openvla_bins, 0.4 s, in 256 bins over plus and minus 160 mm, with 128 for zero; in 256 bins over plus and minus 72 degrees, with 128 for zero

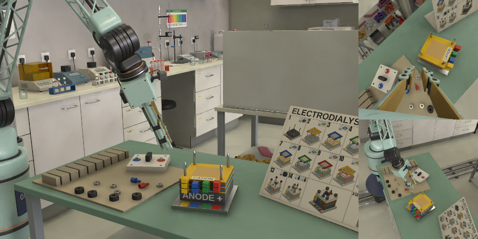R -46 66 1324, 35 82 45, 8 45 -89, 25. Base. Camera 1397, -3 -97 -23

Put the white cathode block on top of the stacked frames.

119 122 157 130 154 142 53 128 128 128
